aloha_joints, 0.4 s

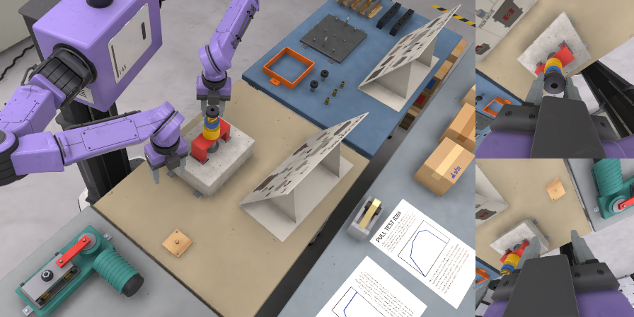R joints 143 69 42 131 -45 -98 119, 380 -261 283, -1 0 -100, -58 -82 0, 62. L joints 103 22 83 110 69 101 171, 389 -6 269, 0 0 -100, -91 -42 0, 40. Torso joints 833. Base. Camera 716 -770 1237, -16 54 -82, 91 40 8
[1.795, 0.381, 1.451, 1.927, 1.209, 1.764, 2.985, 0.43, 2.503, 1.205, 0.731, 2.292, -0.785, -1.714, 2.073, 0.66, 0.833, 0.000, 0.000, 0.000]

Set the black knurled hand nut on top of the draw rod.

[1.785, 0.444, 1.436, 1.999, 1.192, 1.749, 3.000, 0.32, 2.502, 1.208, 0.730, 2.291, -0.786, -1.715, 2.071, 0.66, 0.833, 0.000, 0.000, 0.000]
